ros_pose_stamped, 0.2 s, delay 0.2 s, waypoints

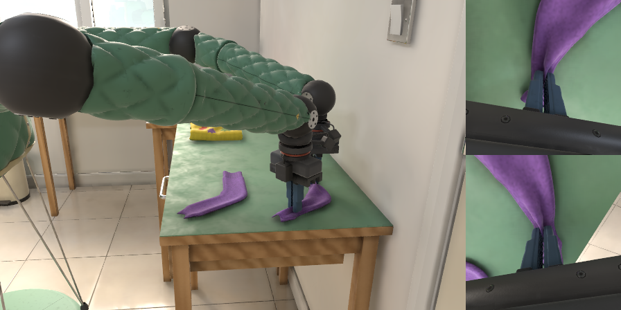R 870 -280 800, 6 4 -100, 56 -83 0, 4. L 947 -140 800, 0 -7 -100, -100 -1 0, 4. Base. Camera 671 -1067 1220, 7 93 -35, 100 -8 0
right_pose: {position: {x: 0.8697, y: -0.2797, z: 0.8004}, orientation: {x: -0.955, y: -0.293, z: -0.033, w: 0.010}}
right_gripper: {position: 0.0041}
left_pose: {position: {x: 0.9474, y: -0.1399, z: 0.8003}, orientation: {x: 0.709, y: -0.704, z: 0.025, w: 0.025}}
left_gripper: {position: 0.0041}
base: {forward: 0.0000, left: 0.0000, turn_left: 0.000}

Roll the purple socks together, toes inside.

right_pose: {position: {x: 0.8601, y: -0.2779, z: 0.8295}, orientation: {x: -0.955, y: -0.293, z: -0.032, w: 0.011}}
right_gripper: {position: 0.0064}
left_pose: {position: {x: 0.9372, y: -0.1384, z: 0.8296}, orientation: {x: 0.709, y: -0.704, z: 0.024, w: 0.026}}
left_gripper: {position: 0.0062}
base: {forward: 0.0000, left: 0.0000, turn_left: 0.001}
